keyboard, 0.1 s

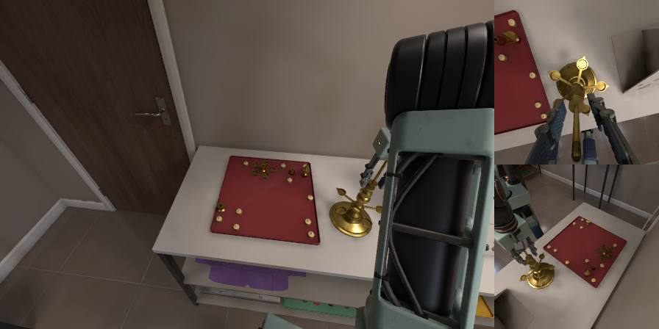R 402 505 438, 0 100 0, 99 0 -12, 44. Camera 727, 0 70 71, 100 0 0

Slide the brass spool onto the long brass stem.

> a1 r8 w4 q2
